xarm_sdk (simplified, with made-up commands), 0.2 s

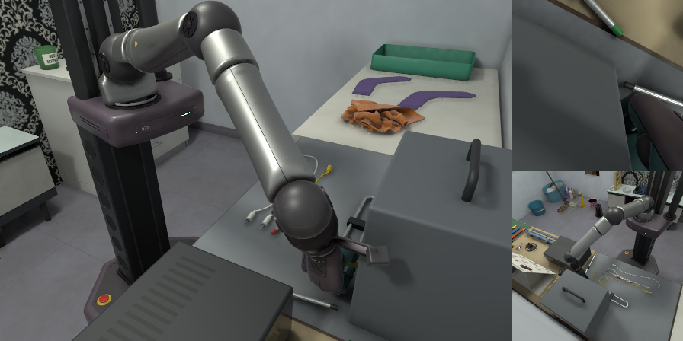R 701 33 45, 0 91 -41, 5 -41 -91, 0, tips 15 37 105, 19 57 107, 6 45 62, -10 43 56, -22 42 51. Base. Camera 899 -424 522, -59 62 -52, 73 69 -2
arm.set_servo_cartesian([701.3, 33.4, 45.3, -114.2, -2.8, 1.1])
arm.set_gripper_position(0)
arm.move_thumb(15.3, 37.3, 105.0)
arm.move_index(18.5, 56.8, 107.4)
arm.move_middle(6.4, 44.7, 62.5)
arm.move_ring(-9.8, 42.7, 55.9)
arm.move_little(-21.9, 42.0, 50.7)
base.move(0.0, 0.0, 0.0)

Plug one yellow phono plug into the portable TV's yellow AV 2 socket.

arm.set_servo_cartesian([710.5, 36.8, 48.0, -113.8, -3.2, 1.6])
arm.move_thumb(21.1, 57.9, 90.8)
arm.move_index(23.5, 36.3, 92.7)
arm.move_middle(6.3, 44.7, 62.4)
arm.move_ring(-9.9, 42.8, 55.5)
arm.move_little(-21.6, 42.1, 50.8)
base.move(-0.1, 0.0, 0.0)
